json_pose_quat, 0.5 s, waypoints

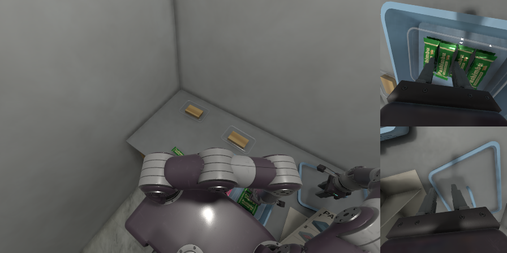R 502 -374 133, 0 -1 -100, 100 -5 0, 38. L 342 -136 50, 29 -1 -96, -95 4 -29, 43. Base. Camera 1 39 934, 45 33 -83, 58 -81 0
{"right": {"position": [0.502, -0.374, 0.133], "rotation": [0.003, 0.723, 0.691, -0.003], "gripper": 0.038}, "left": {"position": [0.342, -0.136, 0.050], "rotation": [0.102, -0.683, 0.715, -0.108], "gripper": 0.043}, "base": [0.000, 0.000, 0.000]}

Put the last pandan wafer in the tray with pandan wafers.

{"left": {"position": [0.316, -0.092, 0.127], "rotation": [0.106, -0.685, 0.719, -0.059], "gripper": 0.052}}
